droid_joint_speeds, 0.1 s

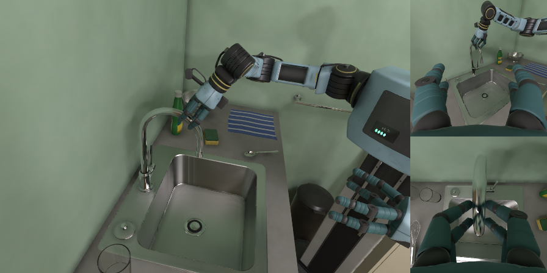R joints 77 62 -59 99 56 -97 161, 568 -398 506, 43 -32 -85, -67 -74 -6, 20, tips 19 -17 132, 19 19 132, -19 19 132, -19 -18 132. L joints 16 26 -10 122 -86 62 -136, 451 33 539, 24 -97 -7, -97 -23 -9, 112, tips 19 66 131, 19 -66 131, -19 -66 131, -19 66 131. Torso joints 814. Camera 917 133 891, -51 -64 -57, -82 56 10

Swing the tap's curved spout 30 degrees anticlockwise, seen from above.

[-0.01, 0.05, 0.01, 0.03, 0.03, 0.02, -0.05, 0.96, 0.000, 0.039, -0.017, 0.000, -0.043, -0.018, 0.000, -0.041, -0.018, 0.000, 0.042, -0.019, 0.00, 0.00, 0.00, 0.00, 0.00, 0.00, 0.00, 0.00, 0.000, 0.000, 0.000, 0.000, 0.000, 0.000, 0.000, 0.000, 0.000, 0.000, 0.000, 0.000, 0.000]
